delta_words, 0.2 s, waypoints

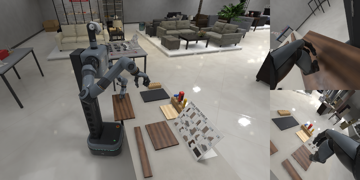R 38 544 883, 1 100 1, 86 -1 51, 41, tips 17 18 123, 26 76 124, 6 75 124, -15 76 121. L -174 1032 1353, -1 100 -6, 10 6 99, 7, tips 17 -30 108, 25 -62 109, 6 -44 72, -13 -40 63. Base. Camera 1799, -1 56 83, 100 1 0

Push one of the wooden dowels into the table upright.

R right 0 open 1t500500500i500500500r500500500 L right 2 down 4 away 6 tipnear 2 open 1t500500500i500500500m500500503r500500503 B500500500
